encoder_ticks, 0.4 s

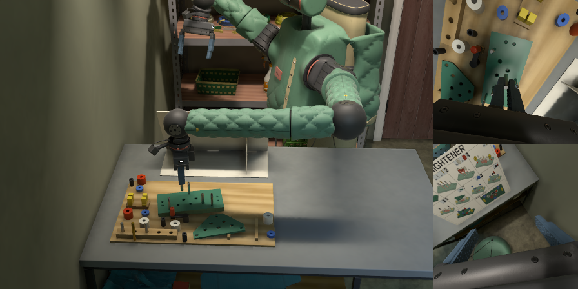R joints 139 41 -102 127 -67 67 -135, 549 -21 329, 33 27 -90, 64 -77 0, 110. L joints 116 57 -114 95 103 -87 16, 807 427 110, 0 0 -100, -33 -95 -1, 8. Torso joints 445. Base. Camera 1322 1781 1140, -36 -77 -53, -90 44 -2
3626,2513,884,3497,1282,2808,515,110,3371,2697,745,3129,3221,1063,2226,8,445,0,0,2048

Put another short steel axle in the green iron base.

3626,2513,883,3498,1281,2808,516,110,3353,2701,736,3144,3211,1088,2236,0,445,0,0,2048
